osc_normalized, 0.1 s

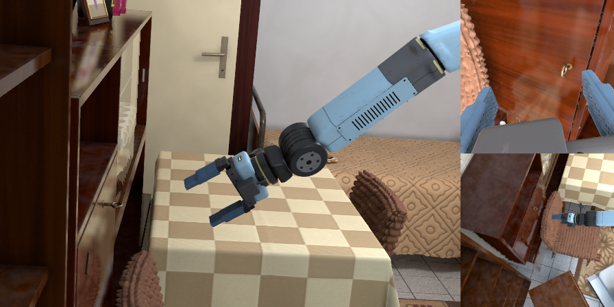R 693 418 1085, 61 56 -55, 21 56 80, 94. Camera -205 1377 1554, 63 -73 -27, -73 -67 8

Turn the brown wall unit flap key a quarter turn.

[0.112, 0.013, -0.053, 0.105, -0.020, -0.018, -1.00]
